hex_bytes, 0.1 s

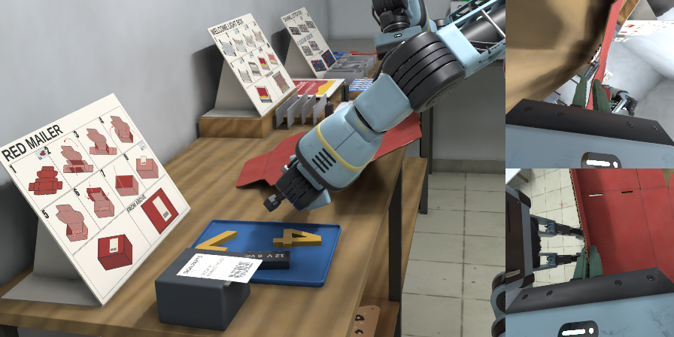R 343 321 1553, 9 84 -53, -97 19 13, 3. L 109 462 1330, 23 23 94, -26 -92 29, 12. Base. Camera 541, -2 31 95, 100 6 0

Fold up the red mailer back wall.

800800800800800800FFF800800800800800800E3F800800800
